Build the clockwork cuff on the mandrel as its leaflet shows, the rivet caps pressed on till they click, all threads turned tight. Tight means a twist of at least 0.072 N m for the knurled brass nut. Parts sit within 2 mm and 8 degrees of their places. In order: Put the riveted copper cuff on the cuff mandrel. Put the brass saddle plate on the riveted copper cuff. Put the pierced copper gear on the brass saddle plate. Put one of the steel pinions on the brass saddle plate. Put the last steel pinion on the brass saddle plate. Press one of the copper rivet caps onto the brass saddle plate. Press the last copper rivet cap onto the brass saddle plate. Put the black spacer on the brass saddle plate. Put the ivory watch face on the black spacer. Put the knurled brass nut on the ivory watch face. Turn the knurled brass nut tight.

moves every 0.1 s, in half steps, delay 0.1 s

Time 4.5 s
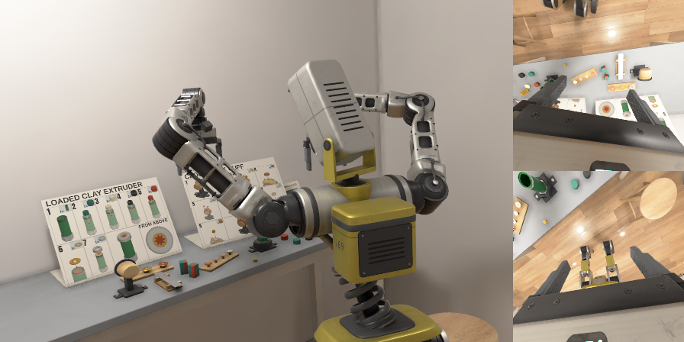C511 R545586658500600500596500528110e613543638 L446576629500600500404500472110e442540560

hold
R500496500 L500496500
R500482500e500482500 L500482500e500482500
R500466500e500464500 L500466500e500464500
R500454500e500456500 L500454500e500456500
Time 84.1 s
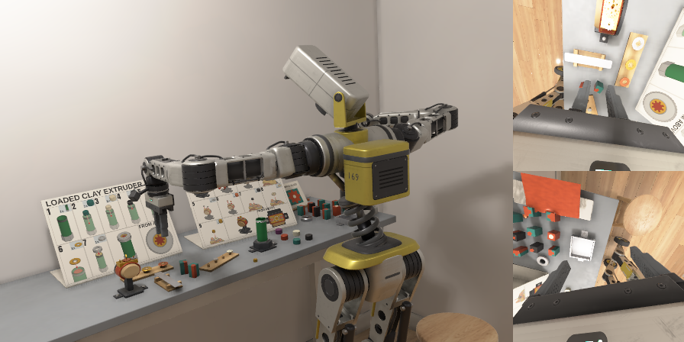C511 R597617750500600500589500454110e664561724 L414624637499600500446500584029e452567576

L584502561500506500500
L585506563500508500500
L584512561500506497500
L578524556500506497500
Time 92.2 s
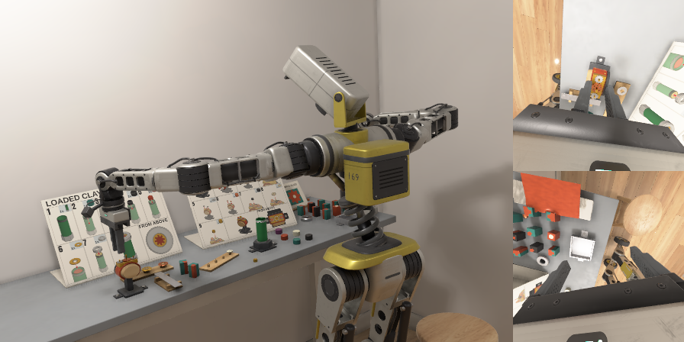C511 R597617750500600500589500454110e664561724 L382628615500600500440500580025e447570583

L557488543
L572492555
L581492560
L583492564
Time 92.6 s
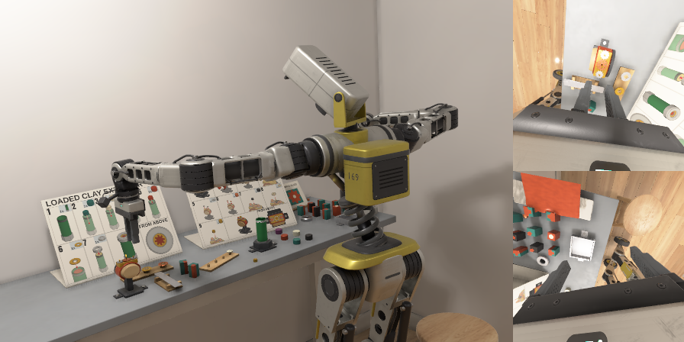C511 R597617750500600500589500454110e664561724 L394623623500600500440500580025e450567578

L585492565
L586492564
L586492564
L586492564
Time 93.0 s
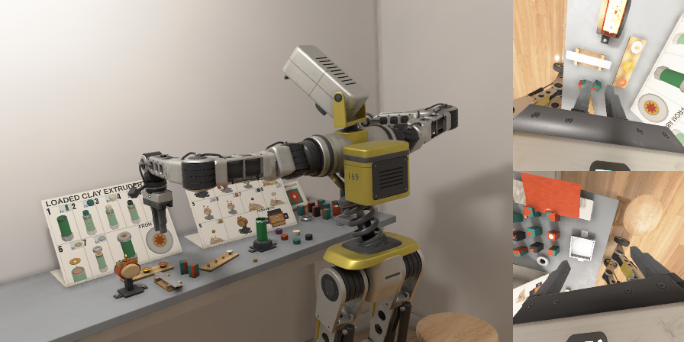C511 R597617750500600500589500454110e664561724 L413621637499600500440500580025e452566576

L585492565
L585492565
L583492564
L582492562
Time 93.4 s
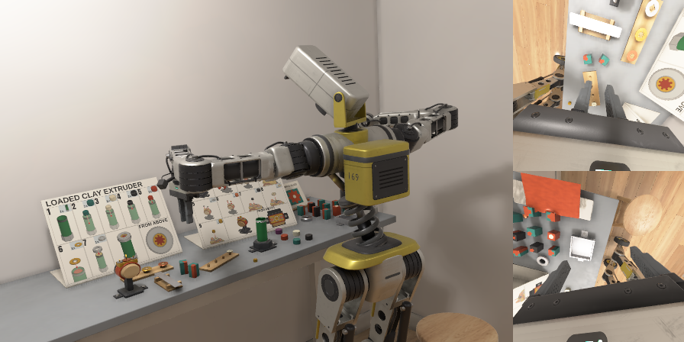C511 R597617750500600500589500454110e664561724 L432619651500600500440500580025e449568581

L578494560
L569494554
L552494539e482510547
L536496526e489502530
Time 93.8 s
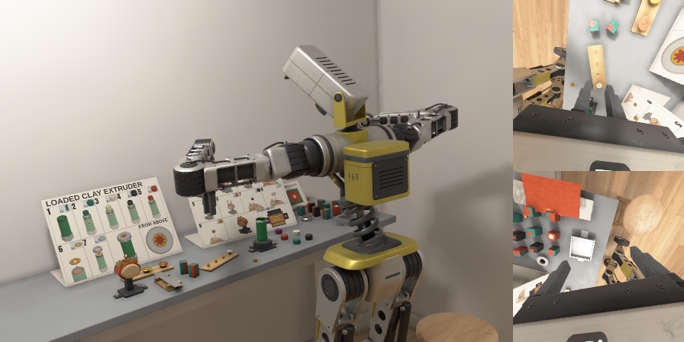C511 R597617750500600500589500454110e664561724 L447618663500600500440500580025e443573593

L519498513
hold
hold
hold
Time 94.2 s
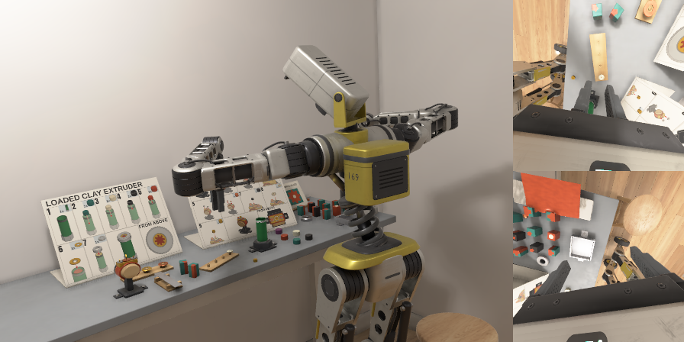C511 R597617750500600500589500454110e664561724 L454617667500600500440500580025e442573597

B500500502
B500500510
B501500521
B501500532
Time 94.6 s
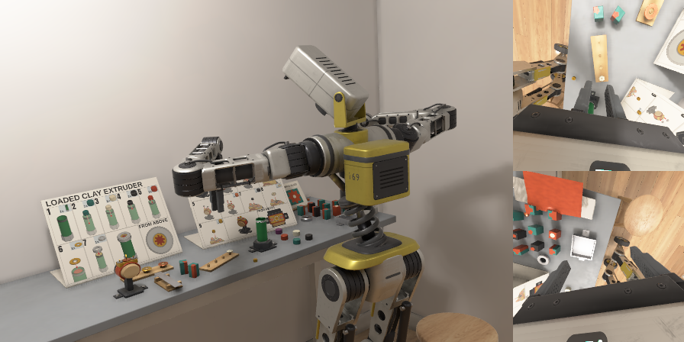C511 R594617751500600500590500456110e663561725 L453617665500600500438500578025e442573596

R498500501 B501500541
L501500497 B501500550
R497500499 B501500559
B502500566
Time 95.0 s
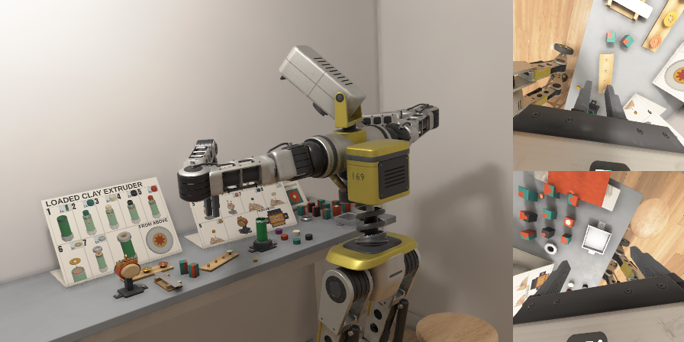C511 R578617754500600500595500469110e651561736 L450617649500600500428500569025e448573581

B502500571
B502500575
L499500498 B502500577
B502500578
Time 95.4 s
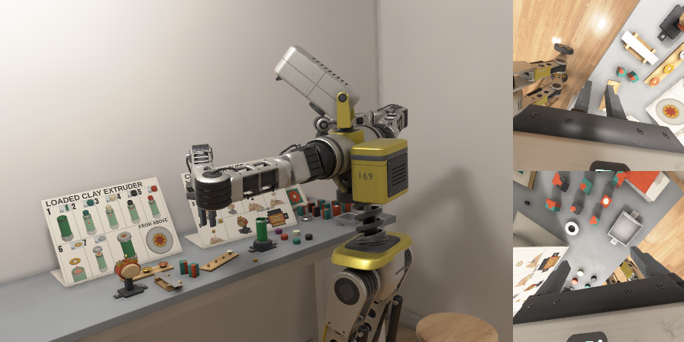C511 R551617754500600500600500490110e627561753 L449617624500600500414500552025e462573557

B502501577
B502501575
B501500572
B501500567
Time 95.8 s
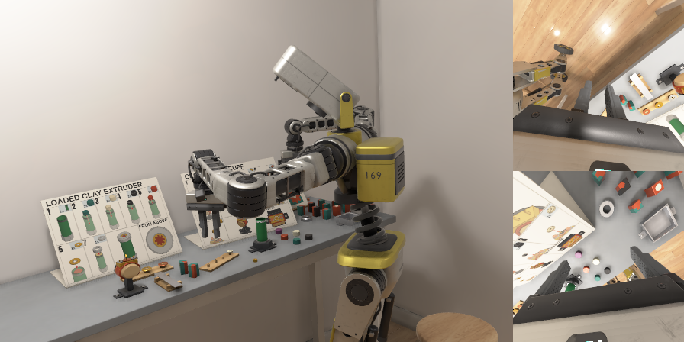C511 R523617747500600500599500514110e597561764 L454617597500600500405500530025e483573535

B501500559
L500500502 B502500551
B501500543
B501500534
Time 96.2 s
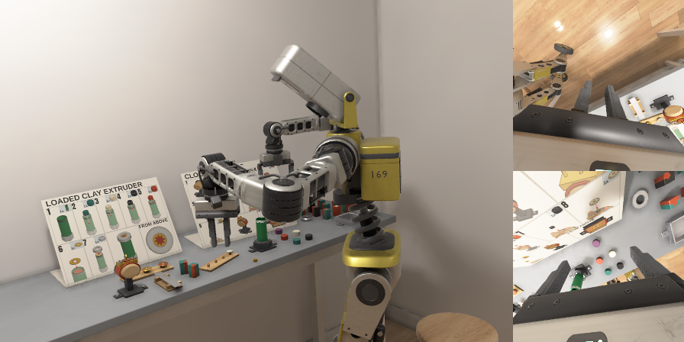C511 R504617738500600500595500531110e572561767 L462617578500600500401500513025e503573521

R502500500 L500500500 B500500523
B500500512
R501500502 L500500502
L500500502
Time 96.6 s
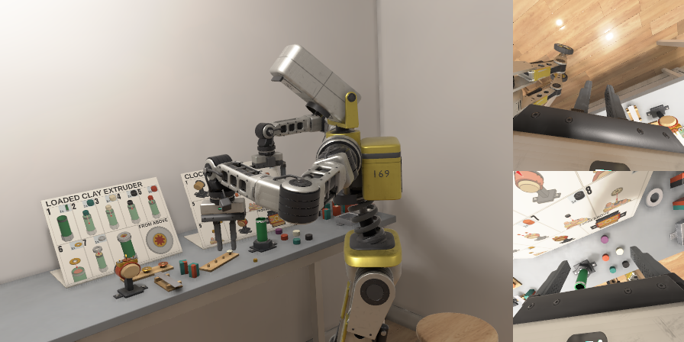C511 R498617734500600500593500537110e562561768 L466617572500600500400500507025e511573517

hold
hold
hold
E492500
E470500
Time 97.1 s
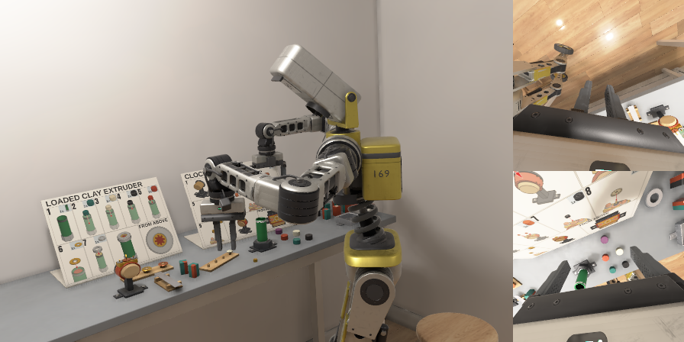C511 R498617734500600500593500536110e562561768 L466617572500600500400500507025e511573517

E438500
E405500
E379500
E364500
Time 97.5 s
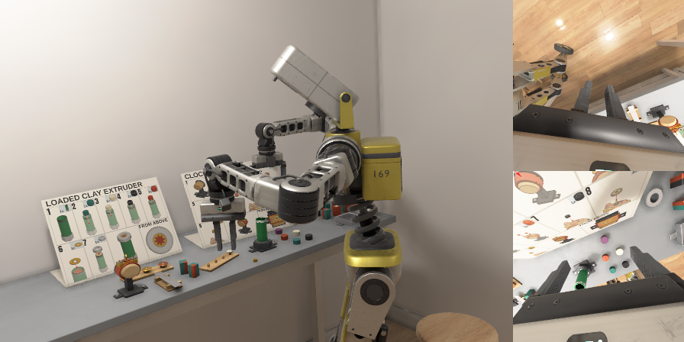C511 R498617734500600500593500537110e562561768 L466617572500600500400500507025e511573517

E364500
E379500
E406500
E442500
